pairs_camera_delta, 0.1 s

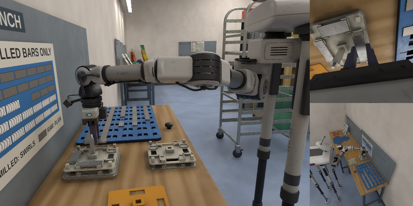R -205 127 775, 4 97 24, -7 -24 97, 24. Base. Camera 377, -3 -97 -24

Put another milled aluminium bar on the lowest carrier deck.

position x=+0 y=+2 z=+1 rotation rx=-0.1 ry=+0.0 rz=+0.3 grip=-10
